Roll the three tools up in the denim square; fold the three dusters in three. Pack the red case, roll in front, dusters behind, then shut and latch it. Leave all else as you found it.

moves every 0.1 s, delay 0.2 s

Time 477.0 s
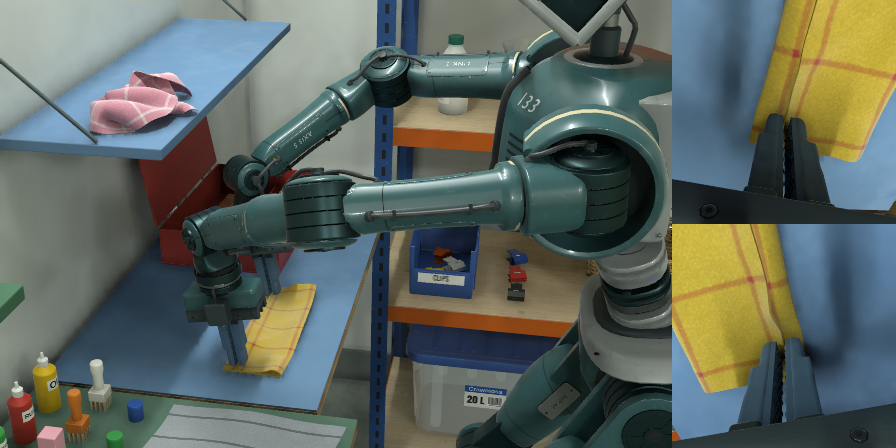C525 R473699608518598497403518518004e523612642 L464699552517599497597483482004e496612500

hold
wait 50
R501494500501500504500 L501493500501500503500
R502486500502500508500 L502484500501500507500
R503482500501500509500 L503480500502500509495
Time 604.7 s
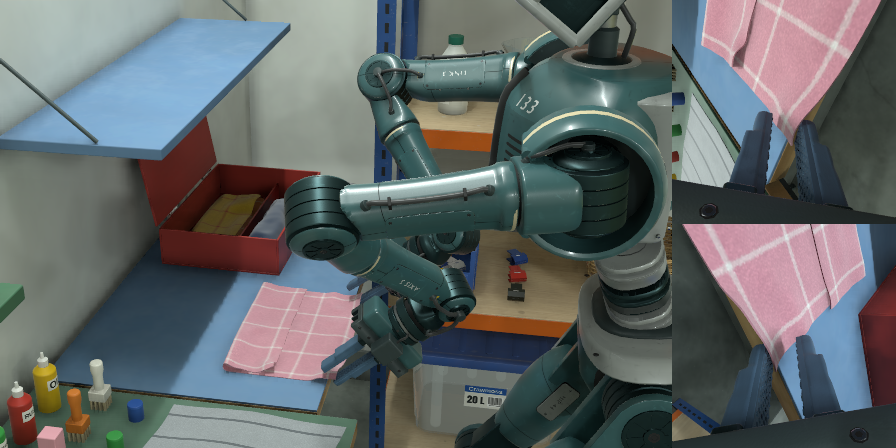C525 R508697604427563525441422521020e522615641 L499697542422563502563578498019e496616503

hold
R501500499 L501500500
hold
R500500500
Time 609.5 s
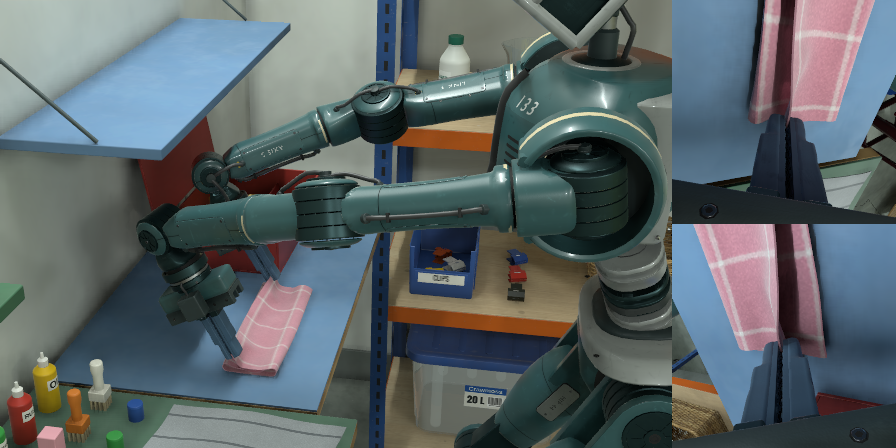C525 R474693610547588494413547516002e519622623 L464693549545589488587454484002e498620516

R496492501501500505500 L496492501501500503500
R492487501502500510520 L493487502502499507523
R492485502501500512500 L492485502503499509500
R492487500501500512510 L493488503503500509513
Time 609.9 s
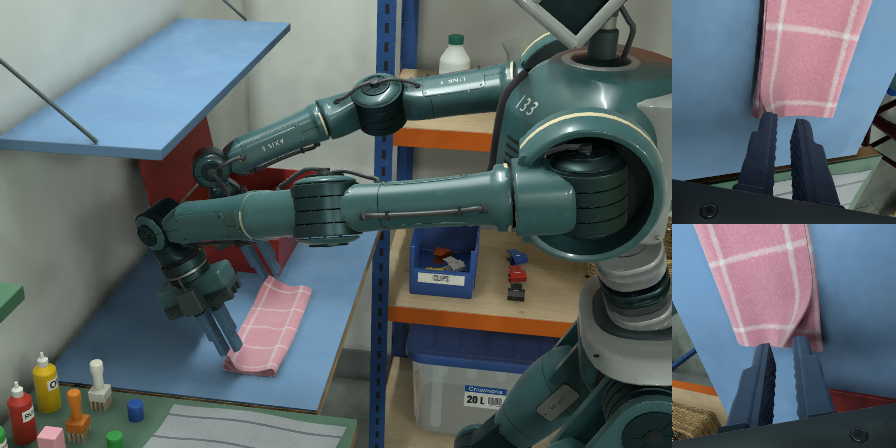C525 R472691611542591495411542517019e519620626 L462691549542590489589457484017e498618515

R494496494500501511500 L497496507504500511500
R498504488499501509500 L503504511504499513500e498485479
R500505491499500506500 L504504507503499509500e499488486
R500502497500500502500
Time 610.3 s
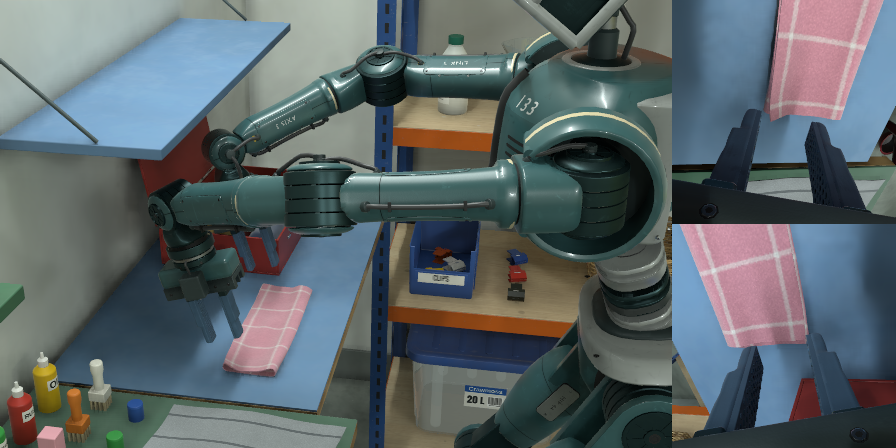C525 R469688609525597496405526518034e520611638 L460687552527596494595472482034e496611506

R499500500
hold
R500501500 L500501500
R500508500500500501500 L501506500
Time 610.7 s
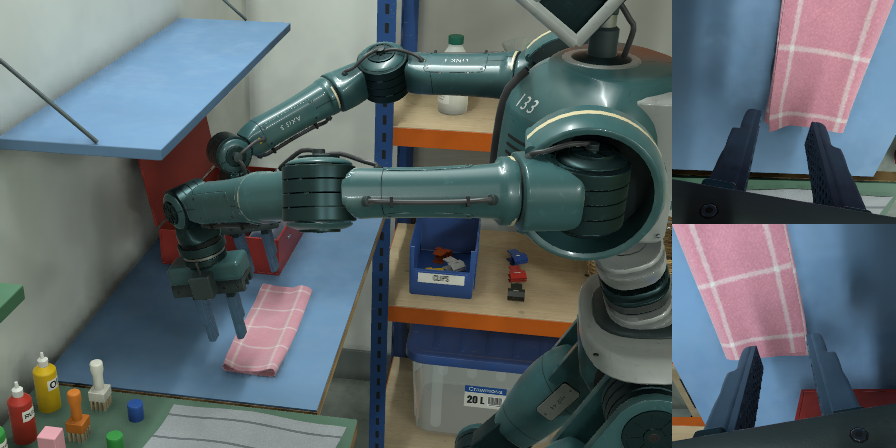C525 R469688608522597496404523518034e521610639 L461688553522598496596478483034e496608503

R499514500500500502500 L502511500
R499516499500500502500 L502513500
R499514499501500502500 L502513500
R499512500501500502500 L501512500
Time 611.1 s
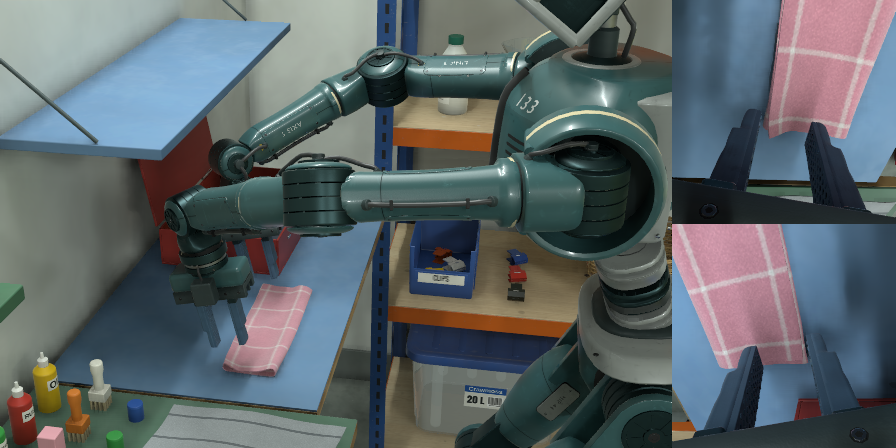C525 R469692608521598496404521518034e521612639 L461691553522597496596478483034e496609503

R499511500500500502500 L500511500
R500510500 L500511500
R500508500500500501500 L500510500
R500505500 L500506500
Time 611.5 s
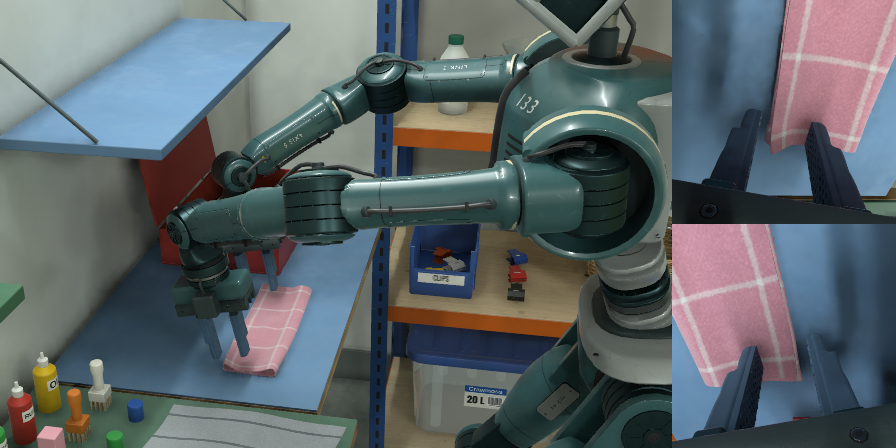C525 R468698607518598496403518518034e521614639 L462696553522597496596478483034e496612504

hold
hold
R501501500500500500495 L500500500500500500495
R502502500500500500490 L500500499500500500490
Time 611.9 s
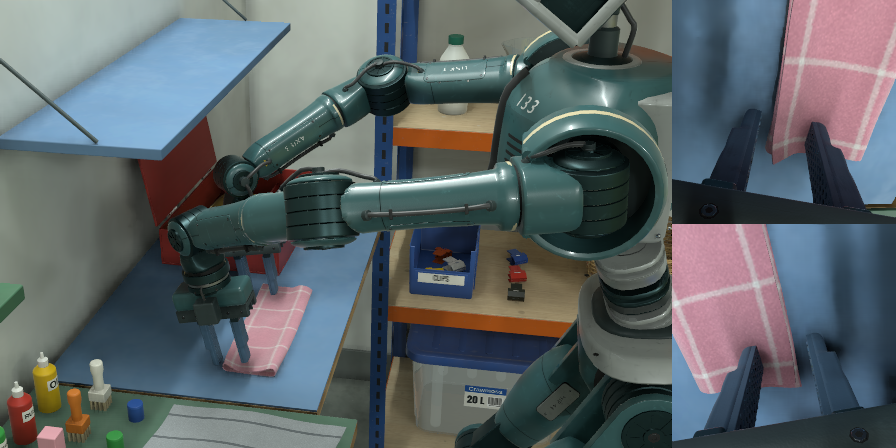C525 R468699607517599497403517518034e521615639 L462699553522597496596478483034e496614505

L501500499
R503501500500500499495 L501501500500500500495
L501501500
R503501500500500500495 L501501500500500500495
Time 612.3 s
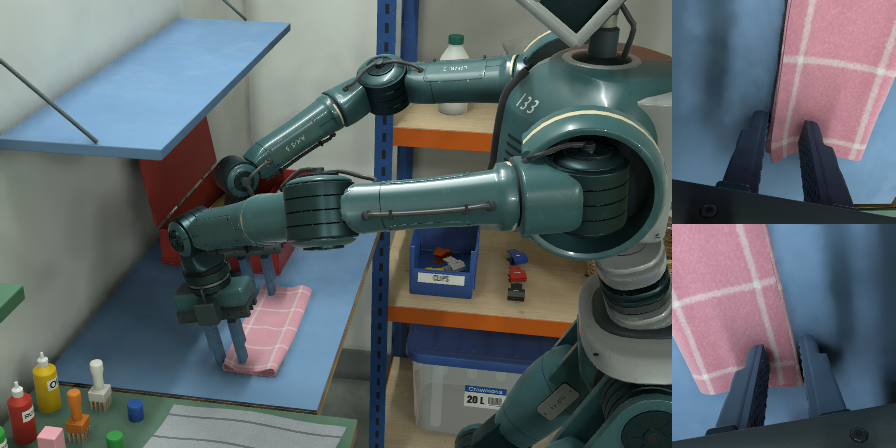C525 R469699607517599497403517518020e521615639 L462699553522597496596478483020e496614504

L501500499
R502501500 L502500500
L501500500
hold
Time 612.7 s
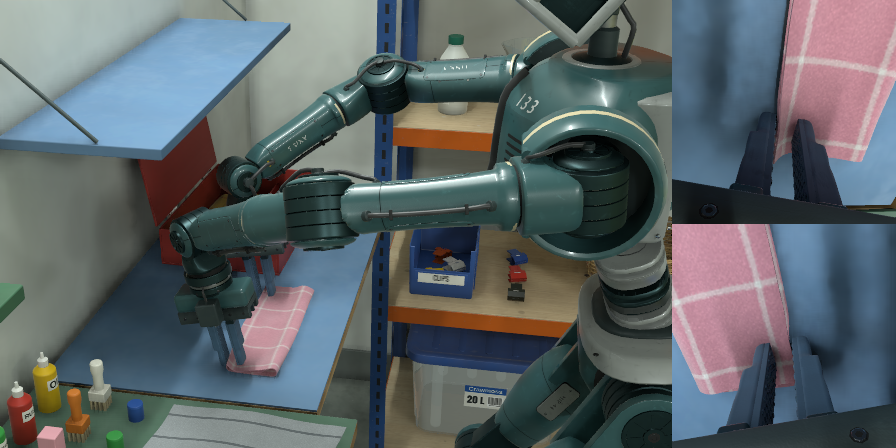C525 R469699607516599497403517518014e522615640 L463699552522597496596478483014e496614504

R501501500500500499500
hold
hold
R500499500e499496498
R500497500500500500509
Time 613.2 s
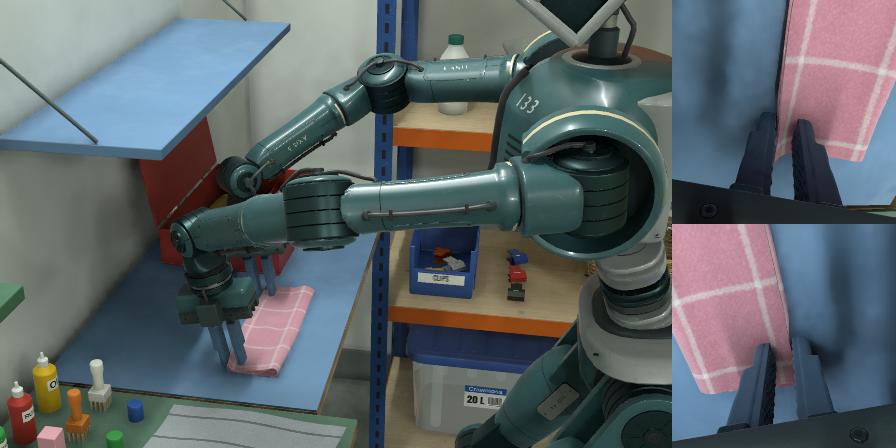C525 R470699607517599497403517518014e522615640 L463699552522597496596478483014e496614504

R501497499500500502500
R503498500501500504517
R504499500501500504500
R503500499501500504500
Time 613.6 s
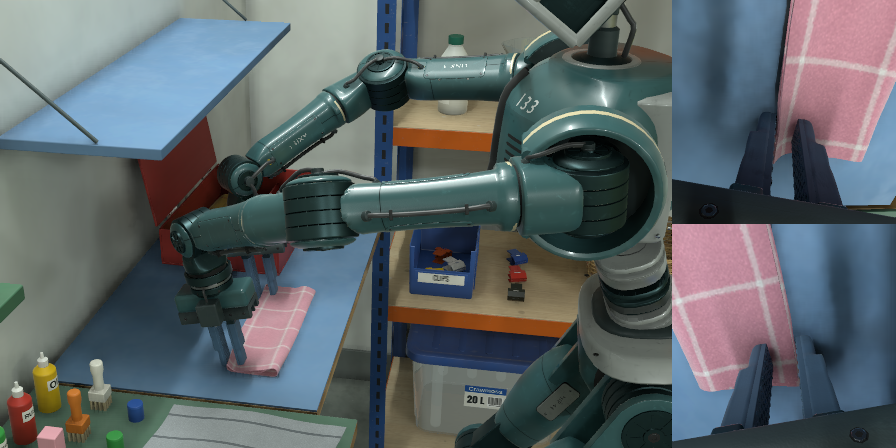C525 R470699607515599497403515518028e522612642 L463699552522597496596478483014e496614504

R502500499500500505500
R501500499500500504500
R501501500
R500502500501500501500
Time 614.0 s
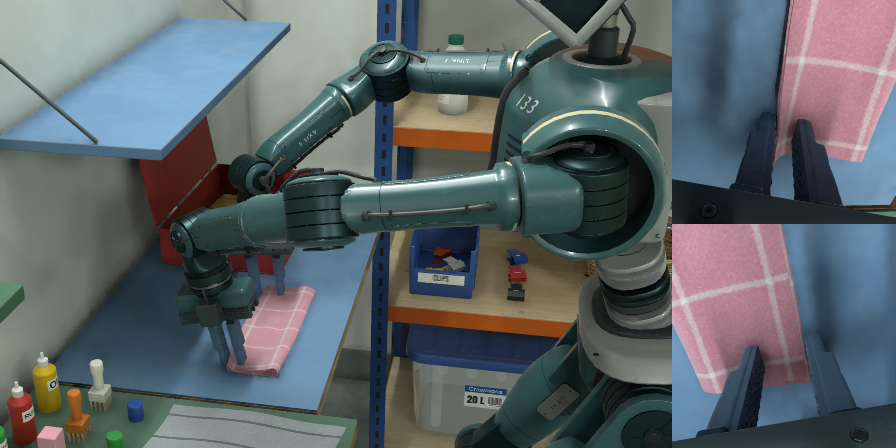C525 R471698607509600498402509518032e523610644 L463699552522597496596478483014e496614504

R500504500
R500505500
hold
hold
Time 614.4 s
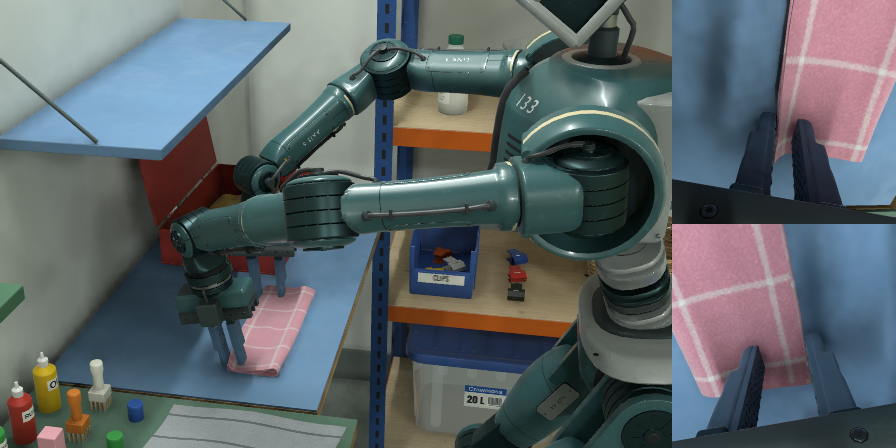C525 R471699607507600499402507518032e523610645 L463699552522597496596478483014e496614504

hold
L500501500500500500493
L500501500500500500493
L500500500500500500495
hold
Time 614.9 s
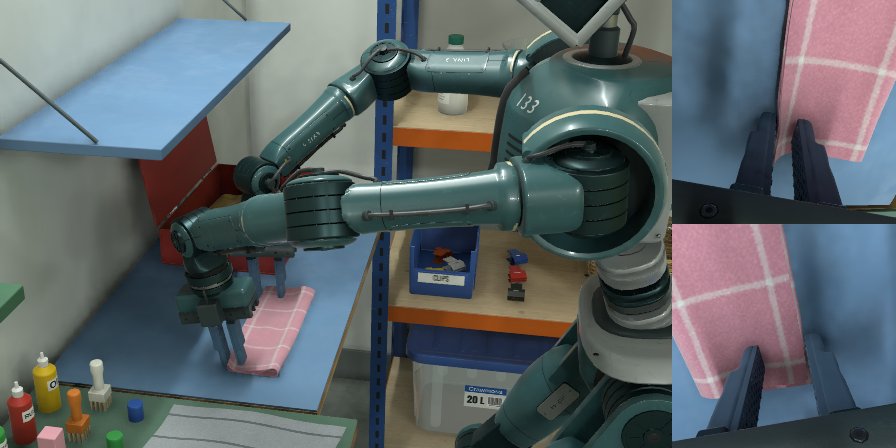C525 R471699607506600499402507518031e523610644 L463699553522598496596478483010e496614504

L499500500
hold
hold
hold
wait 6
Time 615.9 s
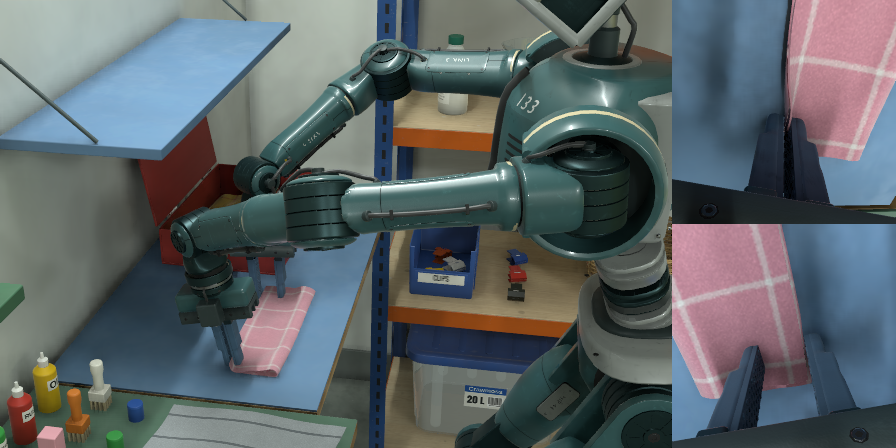C525 R471699607506600499402507518031e523610644 L463699552522598496596478483003e496614503

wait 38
R501503500499500499496
hold
R501503500500500500500
R501503500
R501503500500500500496
hold
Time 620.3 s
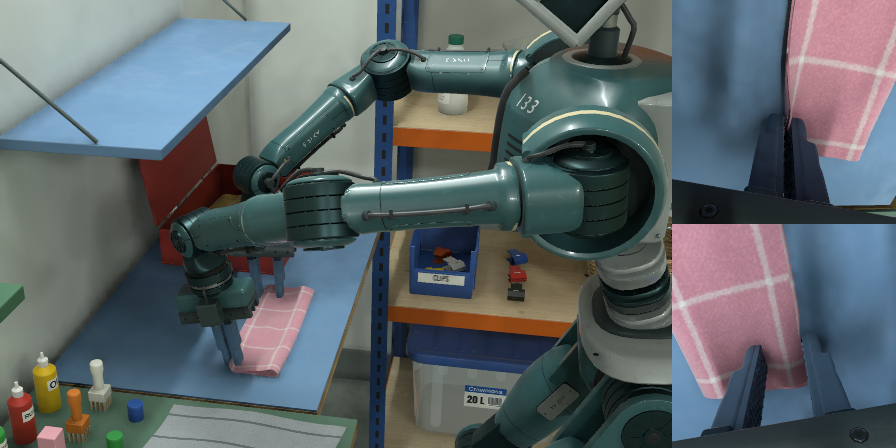C525 R471699607507600499402507518028e523610645 L463699552522598496596478483003e496614503

hold
hold
R501503500500500499496
hold
hold
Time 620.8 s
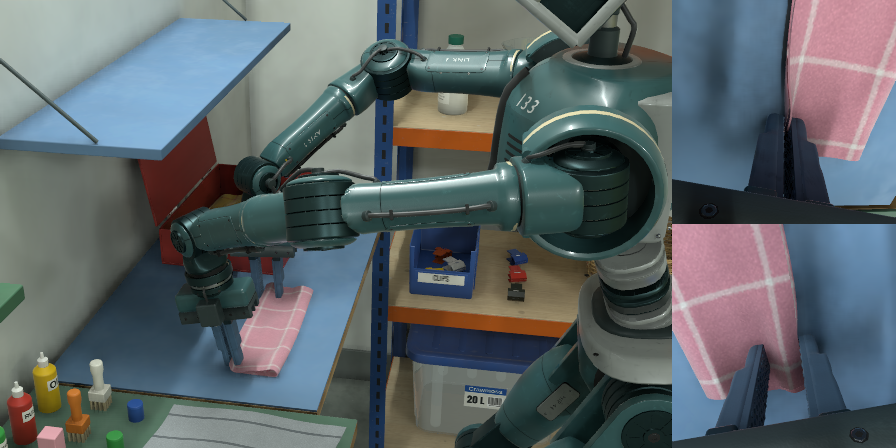C525 R471699607506600499402506518024e523610645 L463699552522598496596478483003e496614503

hold
R501503500500500500496
hold
hold
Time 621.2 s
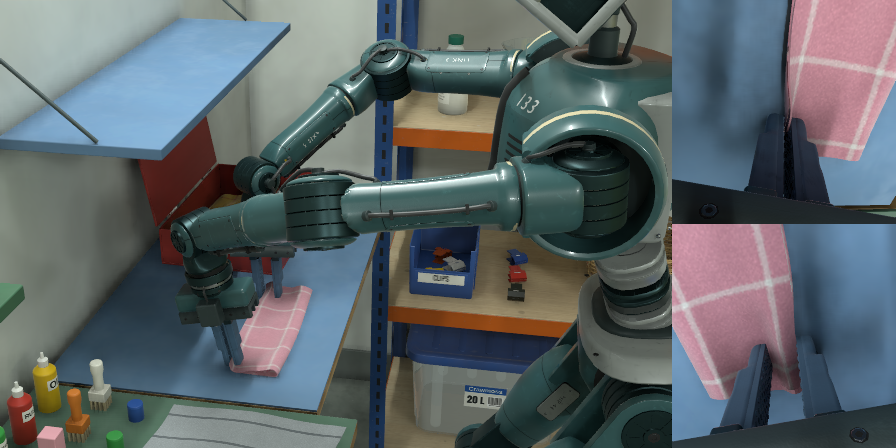C525 R472699607507600499402507518017e523610645 L463699552522598496596478483003e496614503

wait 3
R500503501500500500492
R500503501500500500492
R500503501500500499495
hold
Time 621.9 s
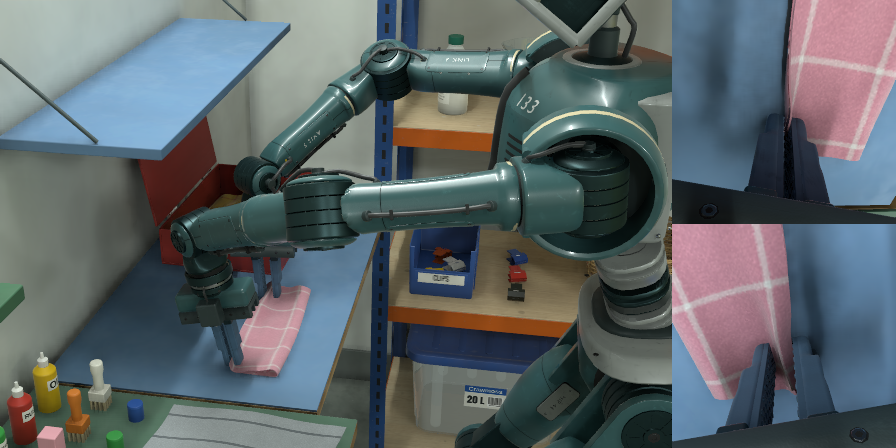C525 R472699607507600499402507518011e523610645 L463699552522598496596478483003e496614503

R501503500
hold
hold
hold
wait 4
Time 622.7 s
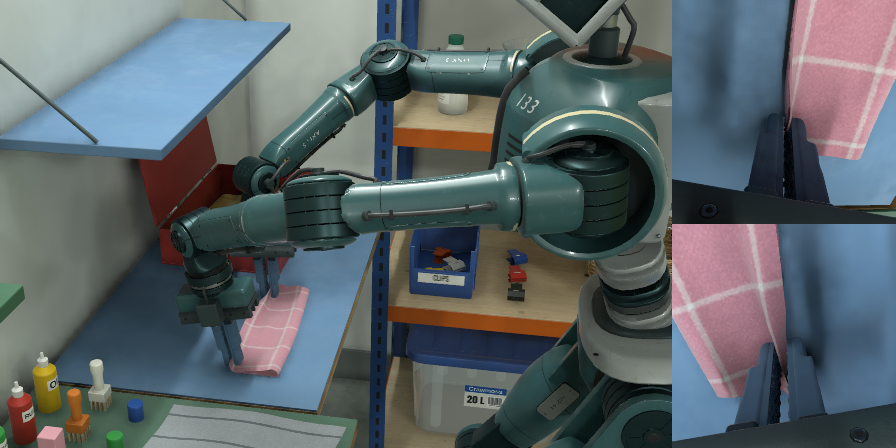C525 R472699607507600499402507518007e523610644 L463699552522598496596478483003e496614503

hold
R501497500500500502500 L501495500501500503500
R502491500500500504500 L502489500501500506500
R502487501500500505500 L502485500501500507500
R502486500501500505500 L502485500502500507500
R502486500501500504500 L501486499502500507500
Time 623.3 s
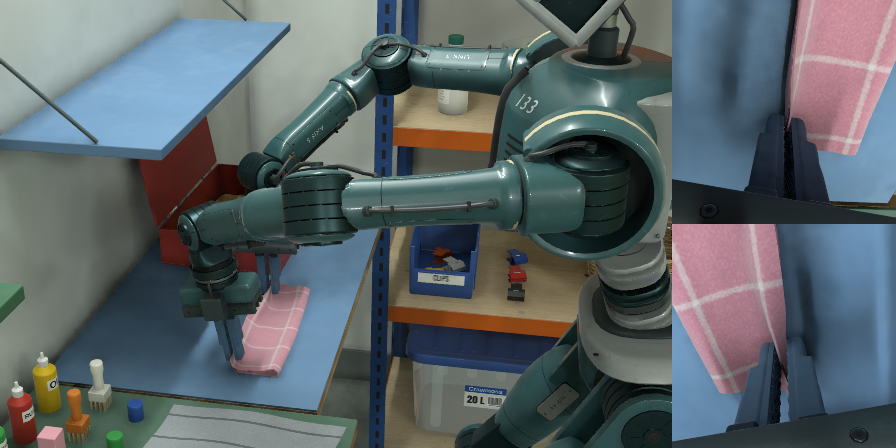C525 R472696607502600499402502518007e524607647 L464695553515599497597485482003e496609499

R502487500501500503500 L501488499501500507500
R501492501500500502500 L501492500501500504500
R500497501500500501500 L501497500
hold
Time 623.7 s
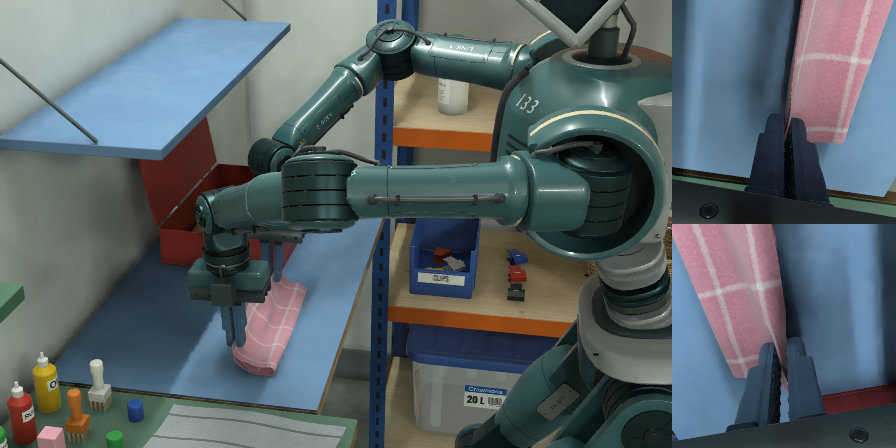C525 R473691607497600500402497518007e525603650 L464690552505600499598494482003e496604495

hold
hold
R502494499502500503500 L502494500502500505500
R504488499504500507500 L503487499504501509500
R504484500504501508500 L504482498505501510500
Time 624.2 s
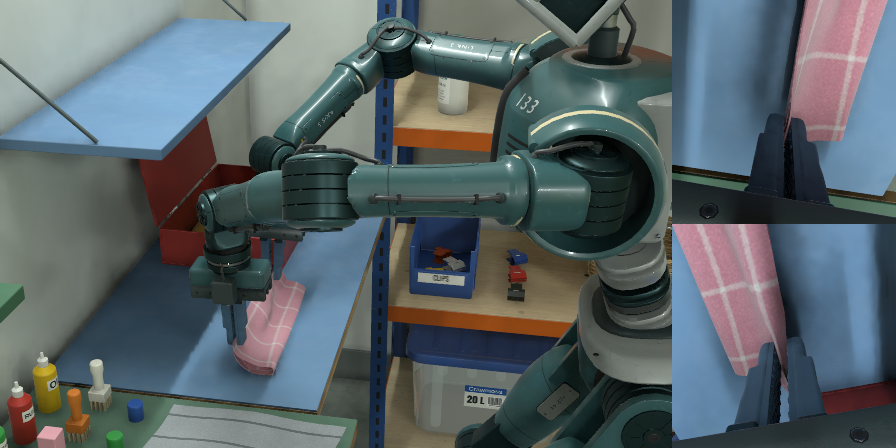C525 R473691607497600500402497518007e525602650 L464690552505600499598495482003e496603494

R503485500504501508500 L505483499505500510500
R503485500505501508500 L504484500504500510500e505482487
R503485500505500508500 L503484500504500509500e506482487
R503484501504500507500 L503483500505500509500
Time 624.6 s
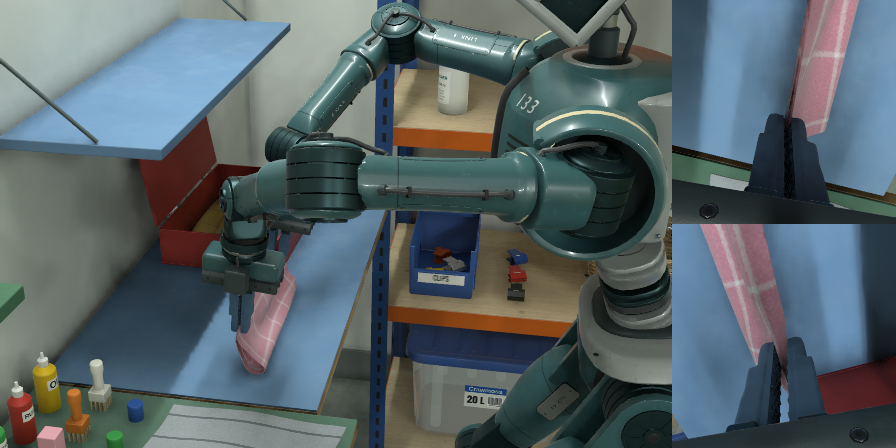C525 R474685607485599506403485518007e527595652 L466683552491599506598510482003e498596486

R502484501504501508500e504482499 L503484500505501510500
R501484501505501510500 L502484500505501511500
R501484500505501511500 L502483500505501512500
R501484501505501512500e503492501 L502483500505501513500
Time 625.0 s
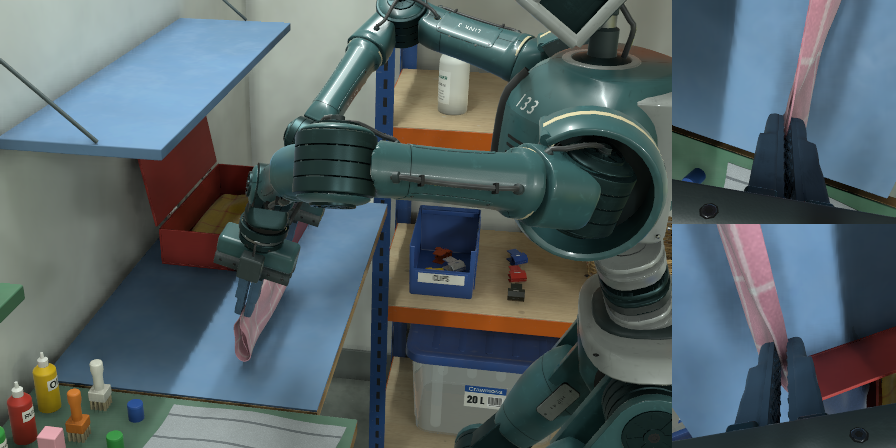C525 R475678607474596513406472518007e529588652 L467676552476596513595526482003e501589480

R500483501505502512500e503498504 L502483501505502513500
R500483501505502512500e502497501 L501483501505502512500
R500483502506501512500 L501483501505501512500
R500482502506501512500 L501482501505501513500
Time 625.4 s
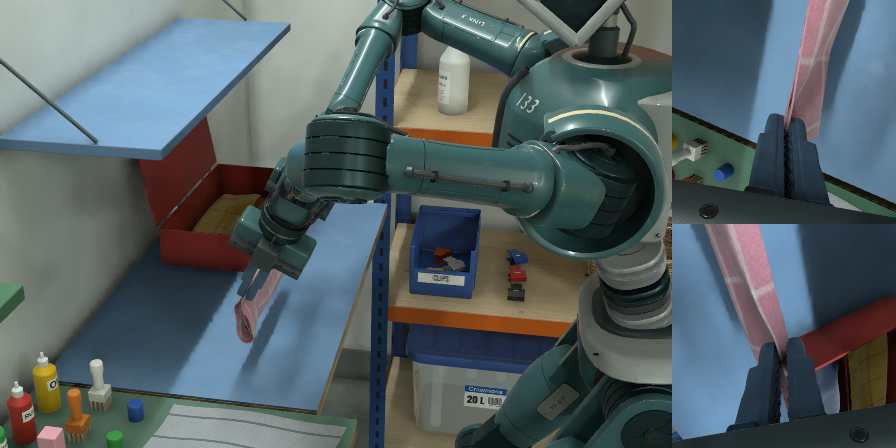C525 R476670607457588520413454517007e530584652 L468668552458588521587546483003e504586475

R500483502505502512500 L501483501504501512500
R500490501503501507500 L500490501503501507500
hold
R499500501500500500500
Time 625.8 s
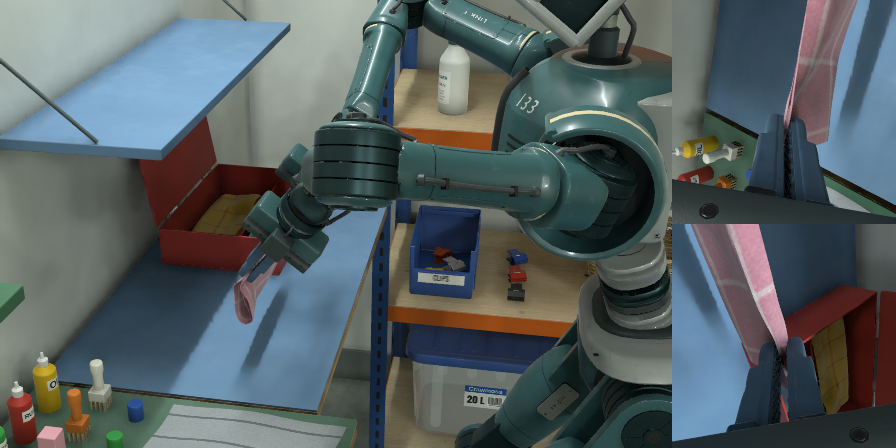C525 R476662607441576528424436514007e531580651 L468660553442576528576563486003e506586469

L500500500
R500500500
hold
hold
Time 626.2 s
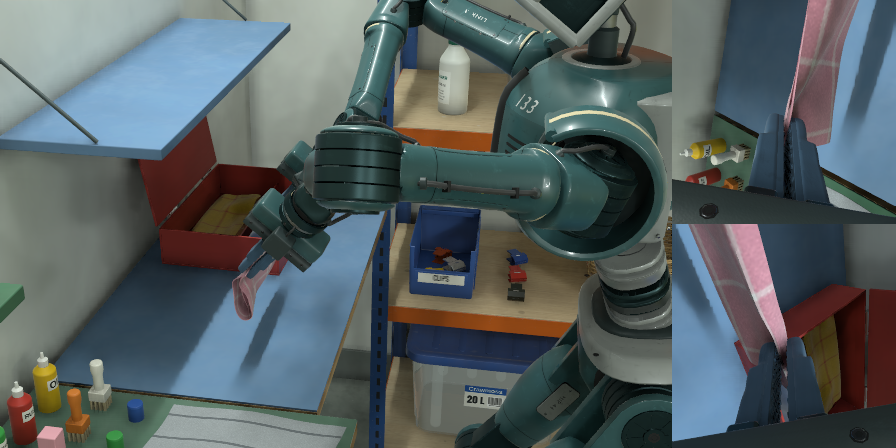C525 R476661608441576528424436514007e531580651 L468660553441576529576564486003e506586469

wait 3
L500500499500500501500
hold
L500500500e499508499
Le499519492
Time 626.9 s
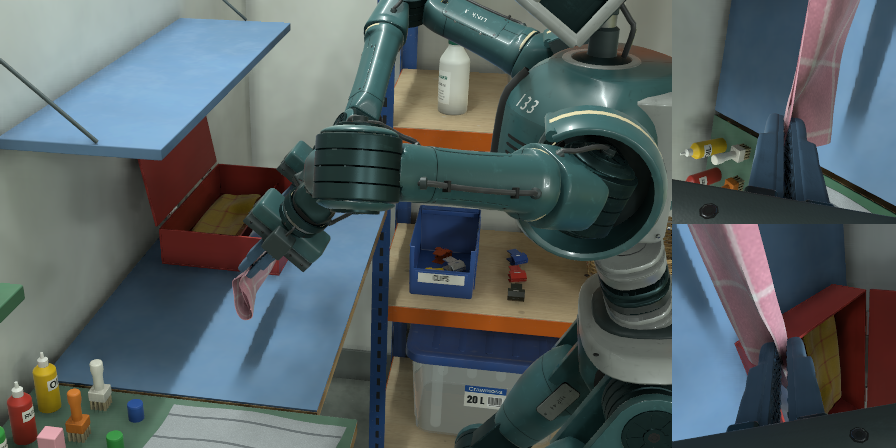C525 R476662607441576528424436514007e531580651 L468660553441575529575564486003e506586469

Le499530490
Le500532490
Le501530492
Le502531493
